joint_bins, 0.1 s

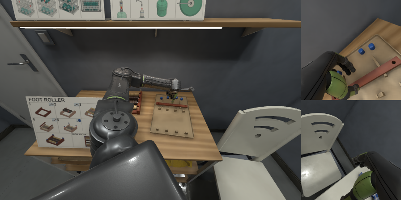R joints 107 50 -72 114 -100 98 -118, 454 -187 381, 0 0 -100, 100 0 0, 96, tips 15 -12 123, 21 106 124, 4 106 125, -13 107 122, -28 104 102. L joints 71 74 -87 96 45 -70 88, 484 506 78, 0 0 -100, -59 -81 0, 29, tips 15 -24 124, 23 -69 126, 7 -69 125, -10 -40 66, -22 -39 60. Torso joints 366. Base. Head 62 42. Camera 61 75 601, 35 65 -67, 88 -47 0

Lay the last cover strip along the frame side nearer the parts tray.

128 128 128 128 128 128 128 255 128 128 128 128 128 128 128 128 128 128 128 128 128 128 128 124 126 127 126 125 131 131 77 128 128 128 128 128 128 128 128 128 128 128 128 128 128 128 128 128 128 128 128 128
